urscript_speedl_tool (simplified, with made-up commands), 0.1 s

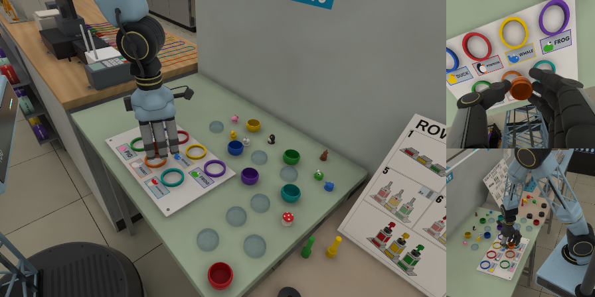R -160 468 556, 2 100 -4, 33 -4 -94, 41, tips 0 -31 175, 30 24 177, 0 33 179, -30 27 178. Base. Camera 548, 2 65 76, 100 -2 0

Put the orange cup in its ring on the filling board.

speedl(in_tool([-0.027, -0.061, 0.041, 0.00, 0.00, -0.32]), a=5)
rq_move(211)
set_thumb([0.000, 0.000, 0.000])
set_index([0.000, 0.000, 0.000])
set_middle([0.000, 0.000, 0.000])
set_ring([0.000, 0.000, 0.000])
set_base([0.000, 0.000, 0.00])
